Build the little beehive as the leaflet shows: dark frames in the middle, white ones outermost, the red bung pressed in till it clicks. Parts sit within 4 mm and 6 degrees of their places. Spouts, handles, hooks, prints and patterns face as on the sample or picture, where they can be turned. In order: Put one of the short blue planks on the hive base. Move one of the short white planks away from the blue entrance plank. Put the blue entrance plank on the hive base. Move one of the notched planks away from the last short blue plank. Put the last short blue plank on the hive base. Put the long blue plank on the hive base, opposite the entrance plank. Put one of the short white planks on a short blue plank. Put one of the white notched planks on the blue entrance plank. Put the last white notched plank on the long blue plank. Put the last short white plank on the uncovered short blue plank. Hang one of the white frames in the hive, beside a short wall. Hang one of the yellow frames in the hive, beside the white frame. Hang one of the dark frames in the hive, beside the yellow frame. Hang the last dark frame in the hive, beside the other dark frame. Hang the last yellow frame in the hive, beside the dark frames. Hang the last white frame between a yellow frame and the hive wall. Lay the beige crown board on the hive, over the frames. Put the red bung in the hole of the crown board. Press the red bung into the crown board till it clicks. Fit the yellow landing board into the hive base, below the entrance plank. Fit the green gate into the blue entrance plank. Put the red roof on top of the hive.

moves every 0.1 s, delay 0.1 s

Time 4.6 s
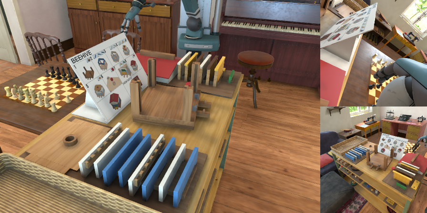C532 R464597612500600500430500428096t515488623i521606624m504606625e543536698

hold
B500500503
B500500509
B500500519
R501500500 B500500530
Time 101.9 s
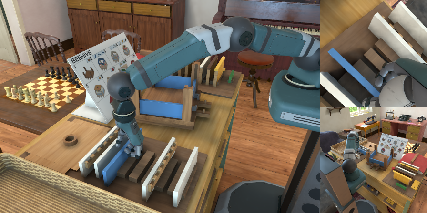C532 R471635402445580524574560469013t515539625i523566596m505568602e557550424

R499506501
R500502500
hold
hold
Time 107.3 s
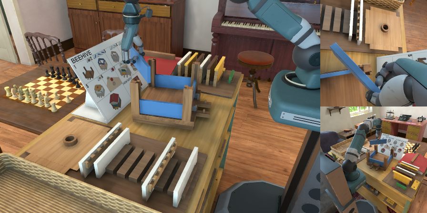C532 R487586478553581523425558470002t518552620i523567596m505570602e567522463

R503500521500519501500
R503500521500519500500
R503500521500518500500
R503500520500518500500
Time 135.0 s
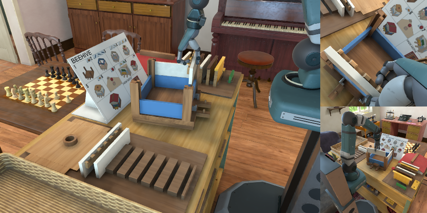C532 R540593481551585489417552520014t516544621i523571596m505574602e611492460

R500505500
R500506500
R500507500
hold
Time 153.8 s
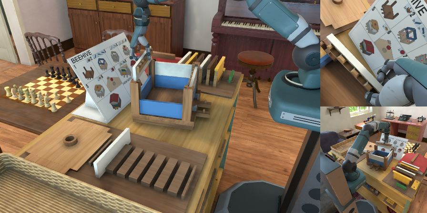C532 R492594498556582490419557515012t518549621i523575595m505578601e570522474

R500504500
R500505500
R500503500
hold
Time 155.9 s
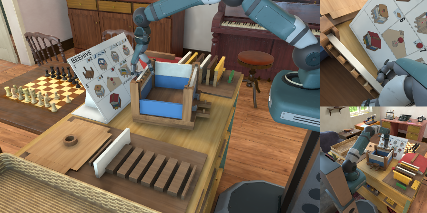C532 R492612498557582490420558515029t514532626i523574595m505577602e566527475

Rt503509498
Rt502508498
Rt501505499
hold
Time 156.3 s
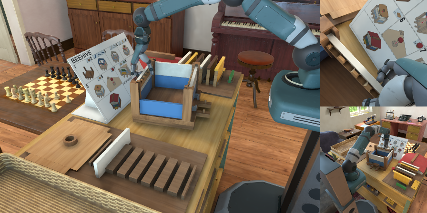C532 R492612498557582490420558515023t516539624i523575595m505578602e566527475

hold
R499490500
R498478500
R498465498
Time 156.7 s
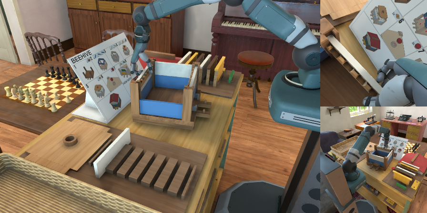C532 R491608499557582490420558515021t516541624i523575595m505578602e567526475

R498459493
R496466479500501500500
R493479463500503500500
R490493453500504499500
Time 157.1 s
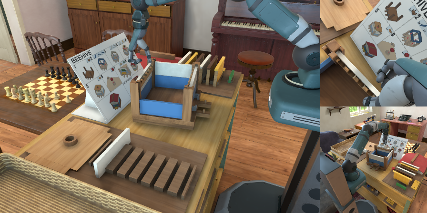C532 R490594490556582489420557516021t516541624i523575595m505578602e569522471

R489502450499504499500
R489507450500503500500
R489507449500503500500
R489507449500504500500
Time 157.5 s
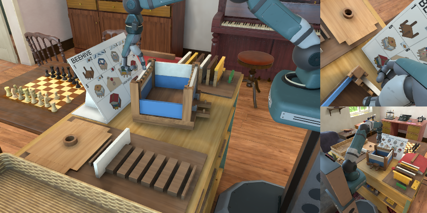C532 R485596468556582485421558520021t516541624i523575595m505578602e566523462

R489509450500504500500
R489513451500504500500
R490518452500504500500
R490522454500503500500
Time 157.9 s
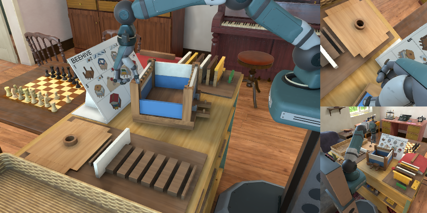C532 R480601447555581482422558524021t516541624i523575595m505578602e562528453

R490525455500503501500
R490527456500503501500
R491527456500503500500
R491526456500504500500
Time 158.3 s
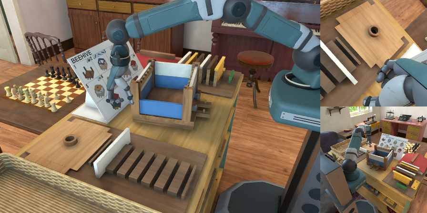C532 R475612428555581479423558527021t516541624i523575595m505578602e557537444

R491526457500504500500
R491524460500503500500
R492521465500502500500
R495515475500502501500
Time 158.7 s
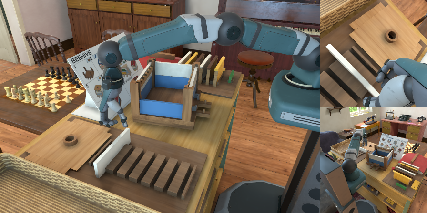C532 R472622413554581477425559530021t516541624i523575595m505578602e554549437

R497509484
R498504492
hold
hold
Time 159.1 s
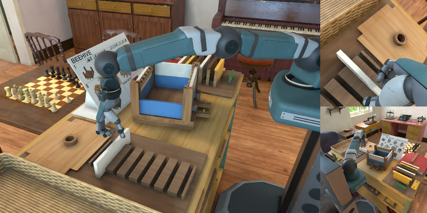C532 R470625406553581476425558531021t516541624i523575595m505578602e552558433

hold
R500507501500501500500
R499515502
R499520502500501500500
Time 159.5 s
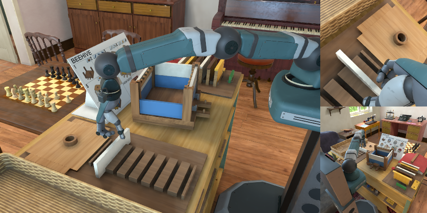C532 R470627407553581475425558532021t516541624i523575595m505578602e552558433

R500520501
R501517500
R501512499
R501506499
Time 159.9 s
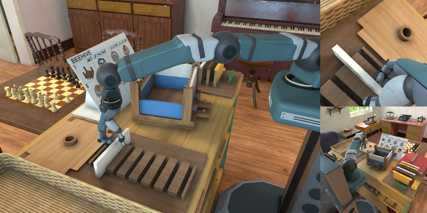C532 R470635407553581475425558532021t516541624i523575595m505578602e551562433

hold
hold
hold
Rt502513495
Rt504519492
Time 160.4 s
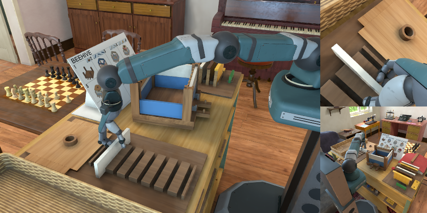C532 R470636407553581475425558532021t516541624i523575595m505578602e551562433

Rt504519491
Rt503515491
Rt503512491
Rt503515488
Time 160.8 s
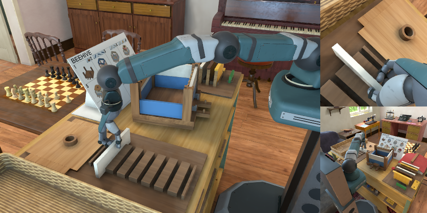C532 R470636407553581475425558532004t519559616i523576595m505579601e551562433

Rt503516487i500499500
hold
hold
R500488500
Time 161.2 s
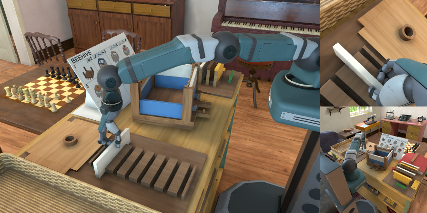C532 R470636407553581475425558532003t520560615i523577595m505580601e551562433

R500474501
R502460503500503500500
R505454507500506500500
R512458514500511500500
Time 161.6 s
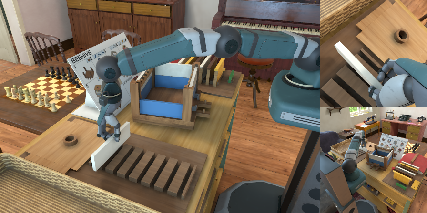C532 R471624407552581474426558534003t520560615i523577594m505580601e553551434

R518466520500516500500
R521472523499518500500
R521476524499519501500
R520477523499519500500
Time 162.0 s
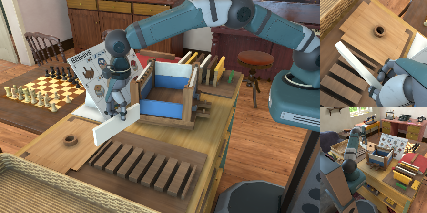C532 R477611414545581463434558548003t520560615i523577594m505580601e560533438

R520477523499519500500
R520478524499519500500
R520478524499519500500
R519478524499519500500
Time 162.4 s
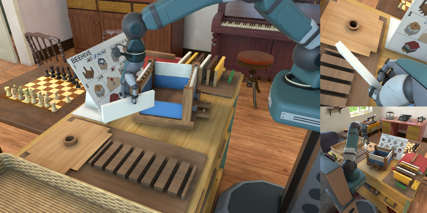C532 R486601425530581450452558566003t520560615i523577594m505580601e573514445

R518478524499519500500
R518478524499519500500
R519478524499518500500
R519479524499518500500
